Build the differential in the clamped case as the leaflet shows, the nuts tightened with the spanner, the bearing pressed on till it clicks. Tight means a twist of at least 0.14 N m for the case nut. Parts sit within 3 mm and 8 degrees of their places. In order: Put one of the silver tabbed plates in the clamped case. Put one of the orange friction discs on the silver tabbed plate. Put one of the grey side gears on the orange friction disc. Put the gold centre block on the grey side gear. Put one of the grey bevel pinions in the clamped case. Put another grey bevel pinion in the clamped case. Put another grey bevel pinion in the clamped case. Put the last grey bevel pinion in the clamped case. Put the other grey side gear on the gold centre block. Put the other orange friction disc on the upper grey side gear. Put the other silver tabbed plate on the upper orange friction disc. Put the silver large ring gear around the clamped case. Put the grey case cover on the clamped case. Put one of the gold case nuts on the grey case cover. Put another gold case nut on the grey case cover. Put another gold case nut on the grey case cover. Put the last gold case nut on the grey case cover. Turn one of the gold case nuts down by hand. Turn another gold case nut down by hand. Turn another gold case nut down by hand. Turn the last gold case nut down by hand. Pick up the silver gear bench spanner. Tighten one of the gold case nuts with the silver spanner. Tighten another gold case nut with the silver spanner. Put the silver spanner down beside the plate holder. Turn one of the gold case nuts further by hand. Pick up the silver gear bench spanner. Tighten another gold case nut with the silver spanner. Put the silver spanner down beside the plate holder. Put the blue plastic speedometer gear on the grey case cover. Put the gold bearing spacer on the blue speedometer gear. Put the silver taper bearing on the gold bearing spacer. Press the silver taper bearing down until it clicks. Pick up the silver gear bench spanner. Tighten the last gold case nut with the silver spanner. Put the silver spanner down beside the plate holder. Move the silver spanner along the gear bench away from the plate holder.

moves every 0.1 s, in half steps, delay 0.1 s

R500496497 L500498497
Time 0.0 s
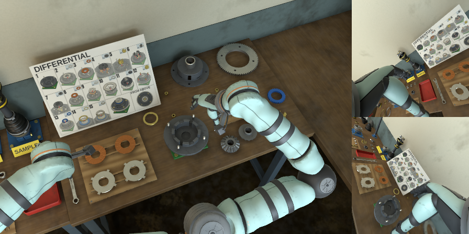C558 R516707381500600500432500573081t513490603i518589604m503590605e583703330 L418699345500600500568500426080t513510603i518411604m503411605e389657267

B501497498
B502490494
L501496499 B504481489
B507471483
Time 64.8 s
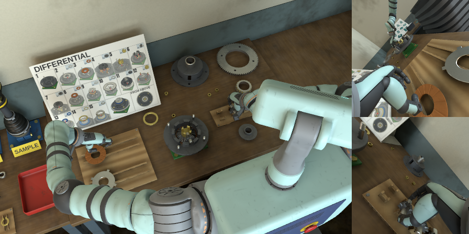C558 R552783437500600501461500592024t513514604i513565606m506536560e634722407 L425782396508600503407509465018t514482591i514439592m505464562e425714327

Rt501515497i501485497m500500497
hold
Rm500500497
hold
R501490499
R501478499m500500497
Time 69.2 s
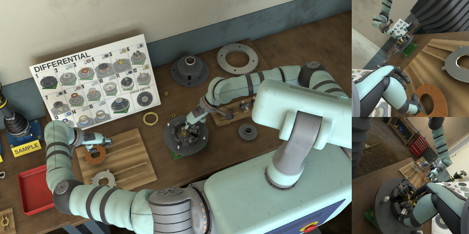C558 R511770408499600501406499466025t512514604i513565605m506538552e604711419 L425782396508600503407509465018t514482591i514439592m505464562e425714327

Rt500499500i500502500
Rt500499500i500502500
Rt500499500
hold
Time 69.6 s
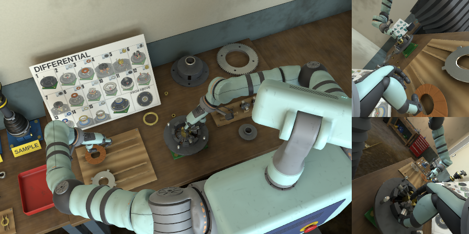C558 R511770408499600501406499466028t512512604i512567605m506538552e604711419 L425782396508600503407509465018t514482591i514439592m505464562e425714327

hold
hold
Ri500501500
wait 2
R501488499
R501474499
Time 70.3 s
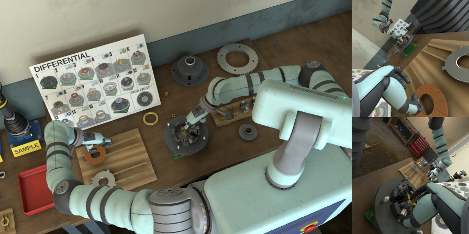C558 R511769408499600501406499466029t512512604i512567605m506538552e604711419 L425782396508600503407509465018t514482591i514439592m505464562e425714327

R507456502500496500500m500499502
R514444506500492500500m500499505
R536458519501474499500t501500500m500498506
R562482536500450497500m500499506
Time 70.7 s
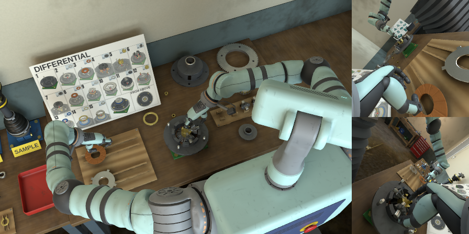C558 R513760409499600501408499461028t512512604i512568605m506537556e607705421 L425782396508600503407509465018t514482591i514439592m505464562e425714327

R575500545499438499500m500500505
R580508547499434501500i500499500
R581516548499434501500
R580522547499434499500
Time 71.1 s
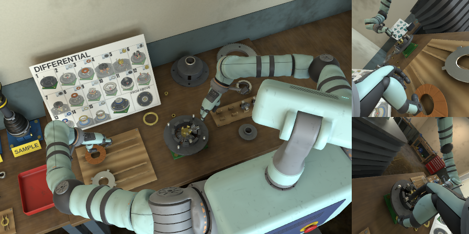C558 R529761419498600501435499424028t513512604i512567605m506537562e612706420 L425782396508600503407509465018t514482591i514439592m505464562e425714327

R580524547500434497500
R580524547500434497500
R580524547501434499500
R580524547501434499500
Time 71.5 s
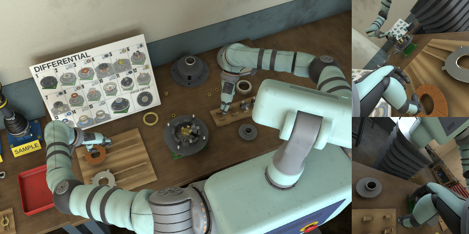C558 R546766429499600499479499402028t513512604i512567605m506537562e610706420 L425782396508600503407509465018t514482591i514439592m505464562e425714327

R580524547500436497500
R577524544500438497500
R558524532501452499500
R534526517503472497500
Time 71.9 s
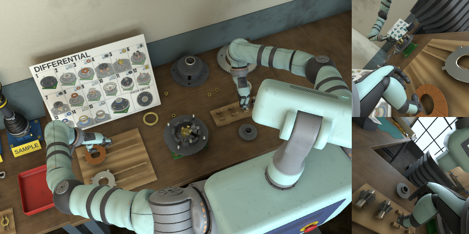C558 R561772439499600499524499403028t513512604i512567605m506537562e608707420 L425782396508600503407509465018t514482591i514439592m505464562e425714327

R517520507503488497500
R506508500501496499500
R503500497
hold
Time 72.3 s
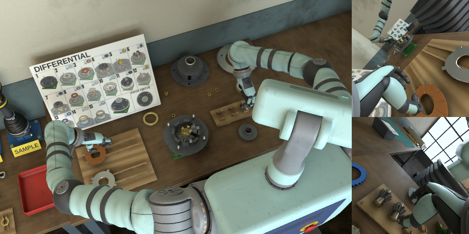C558 R564775441500600499533500406028t513512604i512567605m506537562e607709420 L425782396508600503407509465018t514482591i514439592m505464562e425714327

hold
R504506499t500499500i500501500
R504516499t500495500i500505500
R504522499
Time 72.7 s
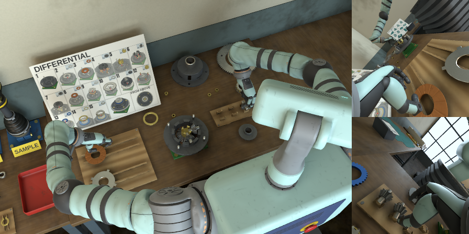C558 R565777441500600499533500406030t513510604i512568605m506537562e607710420 L425782396508600503407509465018t514482591i514439592m505464562e425714327

R506524497500502500500
R503522497
R501516499
hold
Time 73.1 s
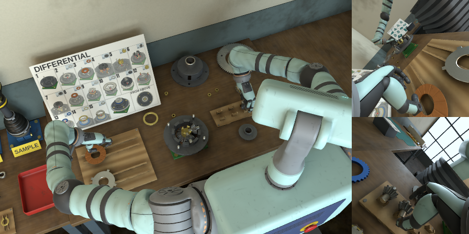C558 R565783441500600499532499405035t512507604i512572605m506537562e605713418 L425782396508600503407509465018t514482591i514439592m505464562e425714327

R503500497
hold
hold
Rt500504500i500498500
Rt500506500i500496500
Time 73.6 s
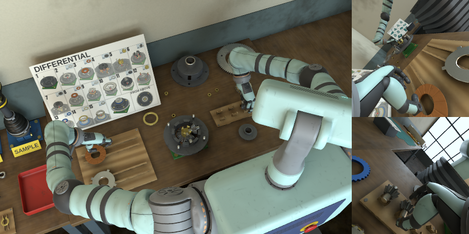C558 R565783441500600499532500405034t512507604i512571605m506537562e605714418 L425782396508600503407509465018t514482591i514439592m505464562e425714327

Rt500506500i500496500
Rt500505500i500495500
Rt500504500i500495500
Rt500504500i500495500
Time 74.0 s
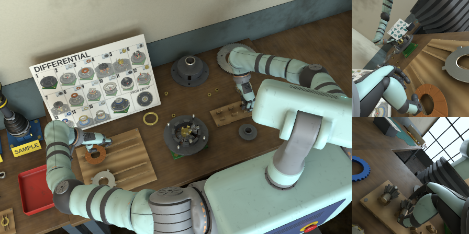C558 R565783441500600499532500405026t513513604i512566606m506537562e605714418 L425782396508600503407509465018t514482591i514439592m505464562e425714327

Rt500502500i500497500
Rt500507499i501493499m500500499
Rt501512498i502488498m500500497
Rt501513498i502487498
Rt501515497i501486497m500500497
Rm500500497
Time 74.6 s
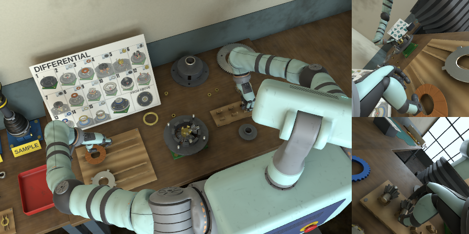C558 R565783441500600499532499405024t513514604i513564605m506537559e605714418 L425782396508600503407509465018t514482591i514439592m505464562e425714327

Rt501514498
Rm500500497
hold
R501496499
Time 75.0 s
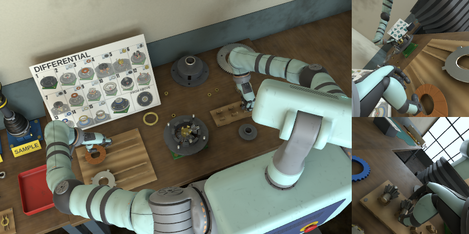C558 R565783441500600499532500405024t513514604i512564605m506537556e606714418 L425782396508600503407509465018t514482591i514439592m505464562e425714327

R501484499i502486498m500500498
R501470499
R501450499
R495434494500504500500
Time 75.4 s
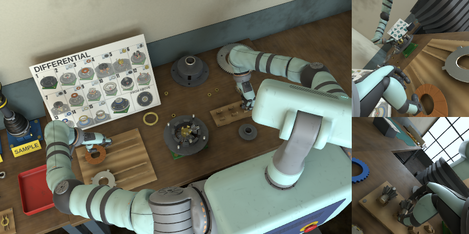C558 R565779441500600500532500405024t513514604i512564605m506537554e608710420 L425782396508600503407509465018t514482591i514439592m505464562e425714327

R467436478500524500500m500501499
R437446463499542501500
R420458453499554501500
R414466448499560501500
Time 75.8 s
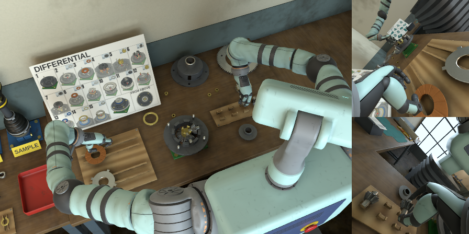C558 R555767436500600500511500401024t513514604i512564605m506538553e609705421 L425782396508600503407509465018t514482591i514439592m505464562e425714327

R409470447499560501500
R409470447499560501500e489498502
R411470448499560501500e489496502
R411472448500560503500e484498501
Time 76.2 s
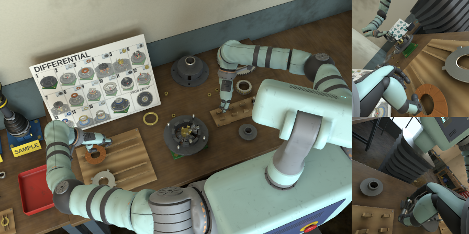C558 R536760425500600500467500406024t513514604i512564605m506538553e606704422 L425782396508600503407509465018t514482591i514439592m505464562e425715327

R409476447500562503500
R408480445500562503500
R408488445500562503500
R407494447500562503500
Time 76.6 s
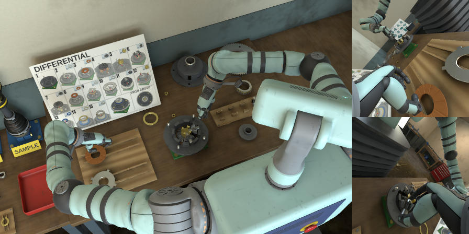C558 R516756413500600500428500430024t513514604i512564605m506538553e600703422 L425782396508600503407509465018t514482591i514439592m505464562e425714327

R412500450500560503500
R422506455501554504500
R452518470501532504500
R485528489
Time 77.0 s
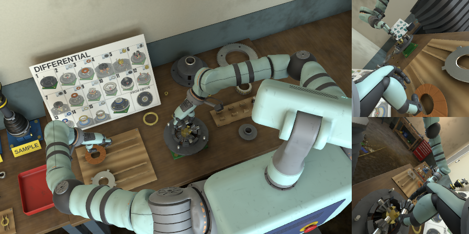C558 R498758403500600500407500464024t513514604i512564605m506538553e590702421 L425782396508600503407509465018t514482591i514439592m505464562e425714327

R501518499
hold
R503498497
hold
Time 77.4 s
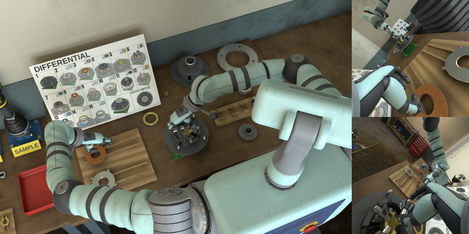C558 R497761403499600500406499466024t513514604i512564605m506538553e590704420 L425782396508600503407509465018t514482591i514439592m505464562e425714327

hold
hold
hold
hold
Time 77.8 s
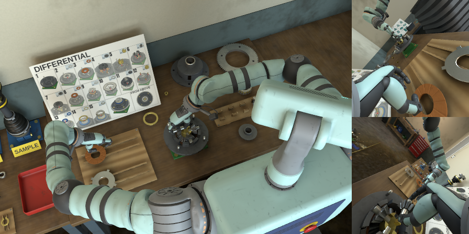C558 R497762403499600501406499466024t513514604i512564605m506538553e590704420 L425782396508600503407509465018t514482591i514439592m505464562e425714327

hold
R503508497
R503520497
R503524497
R504524499
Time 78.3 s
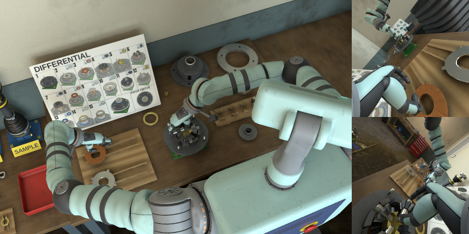C558 R497766403499600500406499466024t513514604i512564605m506538553e590707420 L425782396508600503407509465018t514482591i514439592m505464562e425714327

R504520499
R503516497
hold
hold
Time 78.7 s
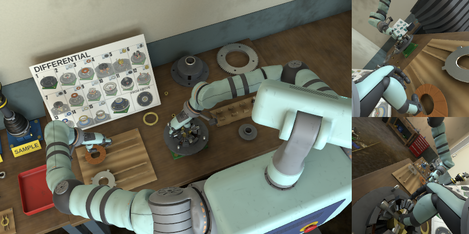C558 R497770403499600500406499466024t513514604i512564605m506538553e590709419 L425782396508600503407509465018t514482591i514439592m505464562e425714327

hold
R503498500t500507499i501493499
Rt499500500i500499500
Rt500499500i500501500
Rt500499500i500502500
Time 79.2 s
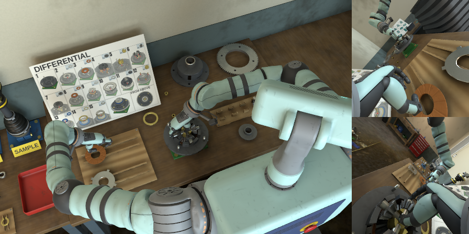C558 R497770403499600501406499466028t512512605i512567605m506538553e590709419 L425782396508600503407509465018t514482591i514439592m505464562e425714327

Rt500498500i500502500
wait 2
Rm500499504
R503496497m500498506
Rm500499507
Rm500500505
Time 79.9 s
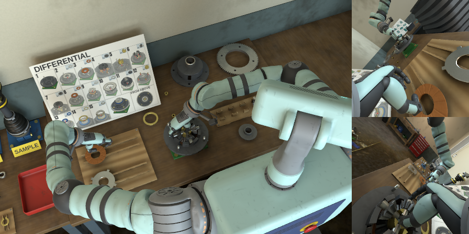C558 R497770403499600501406499466028t512511605i512567605m506536557e590709419 L425782396508600503407509465018t514482591i514439592m505464562e425714327

R501488499t500501500m499501504
R501474499
R508460500500498500500
R519448507500492500500
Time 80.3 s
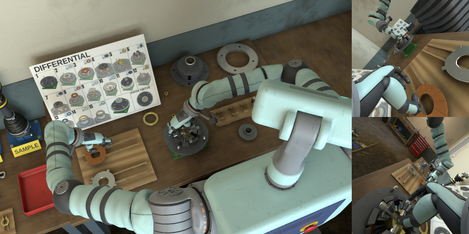C558 R497766403499600501406499466028t512511605i512567605m505537562e590706420 L425782396508600503407509465018t514482591i514439592m505464562e425714327

R544454522500476500500
R574476538499458499500
R597494548499446499500
R602500551500442500500
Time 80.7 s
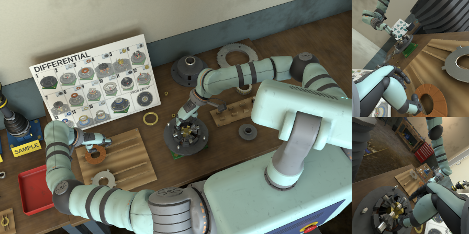C558 R509759409499600500416500446028t512512605i512567605m505537562e601704422 L425782396509600503407509465018t514482591i514439592m505464562e425714327

R601506552500440500500
R599514551499442499500
R598520549499442499500
R598524549500442497500
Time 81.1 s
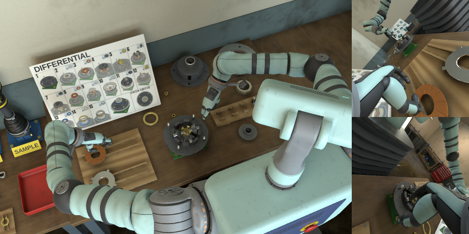C558 R530761421498600500447499415028t512512605i512567605m505537562e609705421 L425782396508600503407509465018t514482591i514439592m505464562e425714327

R598526549501442499500
R599528551501444499500
R601528549500444497500
R599528548500442497500
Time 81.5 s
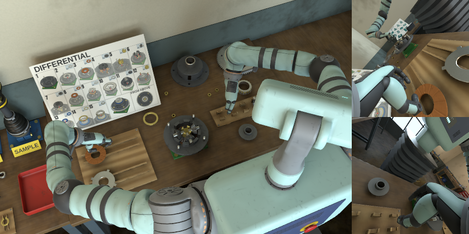C558 R551767432498600500487499401028t512512605i512567605m505537562e612706420 L425782396508600503407509465018t514482591i514439592m505464562e425714327

R597528548501444499500
R595526549501444499500
R583522541500452497500
R559516527502466496500e499500501
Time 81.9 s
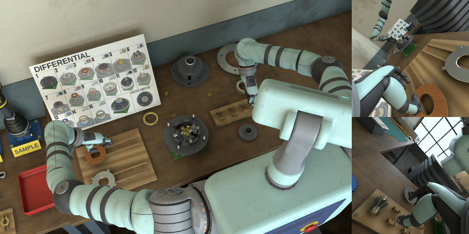C558 R571773443498600499528499404028t512512605i512567605m505537562e614707420 L425782396508600503407509465018t514482591i514439592m505464562e425714327

R535508515503480497500
R515502505
hold
hold
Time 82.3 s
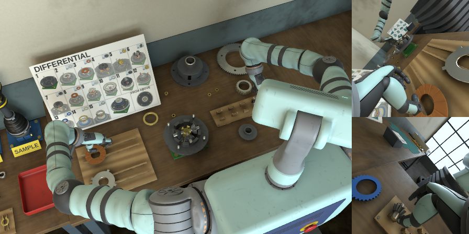C558 R577775446500600500539500408028t512512605i512567605m505537562e614707420 L425782396508600503407509465018t514482591i514439592m505464562e425714327

hold
hold
R503508497t500495500i500504500
R503518497
R503524497
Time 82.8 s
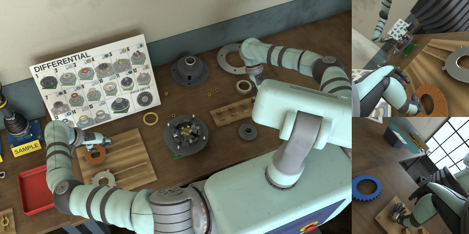C558 R577777446500600500539500408031t512510605i512569606m505537562e614708420 L425782396508600503407509465018t514482591i514439592m505464562e425714327

R504524499
R501520499
R501516499
hold
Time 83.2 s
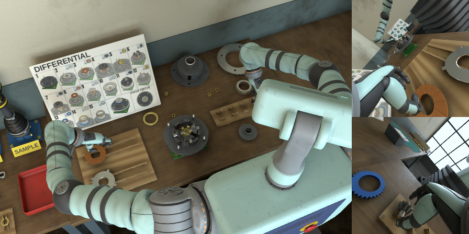C558 R577782446500600500539500408035t512507605i512571605m505537562e612712419 L425782396508600503407509465018t514482591i514439592m505464562e425714327

hold
hold
Rt500505500i500496500
hold
Rt500505500i500496500
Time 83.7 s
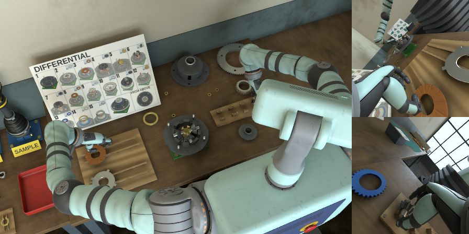C558 R577783446500600500539500408032t512509605i512569606m505537562e612712419 L425782396508600503407509465018t514482591i514439592m505464562e425714327

Rt500504500i500495500
Rt500504500i500495500
Rt500504500i500495500
hold
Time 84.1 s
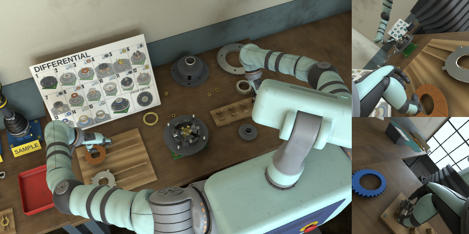C558 R577783446500600500539500408026t512513605i512565606m505537562e612712419 L425782396508600503407509465018t514482591i514439592m505464562e425714327

Rt501508499i501491499m501500498
Rt501513497i501486497m501500497
Rt501514497
Rt501515497i502485497m500500497
hold
Rm500500497
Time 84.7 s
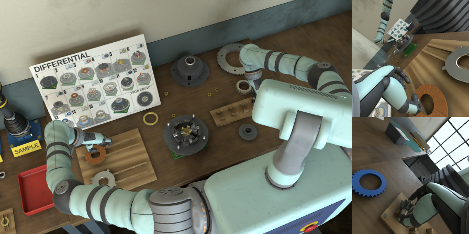C558 R577783446500600500539500408024t513514604i512563605m506537558e612712419 L425782396508600503407509465018t514482591i514439592m505464562e425714327

hold
hold
R503484497m500500498
R500470497500502500500
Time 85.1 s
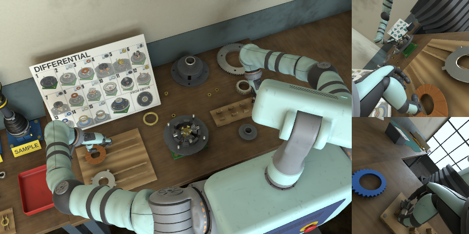C558 R577782446500600500539500408024t513514604i513563605m506537556e612711419 L425782396508600503407509465018t514482591i514439592m505464562e425714327

R492460494500510500500
R482454489500524500500m500501498
R467460484499544501500
R453474478499560501500
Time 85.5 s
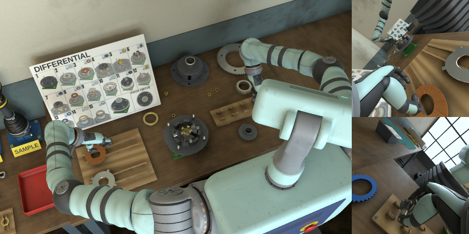C558 R573774444500600500521500402025t513514604i513563605m506538553e615706420 L425782396508600503407509465018t514482591i514439592m505464562e425714327

R448478474500566500500
R448478474500568500500
R446480473499568501500
R445480474500568503500
